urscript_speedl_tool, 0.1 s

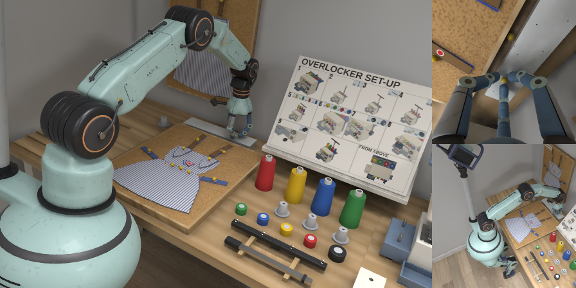R 132 648 1241, 0 100 0, 52 0 85, 18, tips 0 -17 146, 15 8 146, -15 8 146. Base. Camera 668, 5 49 87, 100 -9 0

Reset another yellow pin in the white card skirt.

speedl(in_tool([0.000, 0.000, 0.000, 0.00, 0.00, 0.00]), a=5)
rq_move(239)
set_thumb([0.000, 0.000, 0.000])
set_index([0.000, 0.000, 0.000])
set_middle([0.000, 0.000, 0.000])
set_base([0.000, 0.000, 0.00])
